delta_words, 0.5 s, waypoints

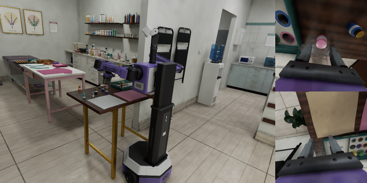R 190 396 1974, 0 100 0, -68 0 -73, 50. L -311 508 1808, -17 97 19, -75 0 -67, 60. Base. Camera 579, 2 31 95, 100 -7 0

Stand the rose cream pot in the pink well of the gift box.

R right 0 L down 30 tipaway 0 B500500500
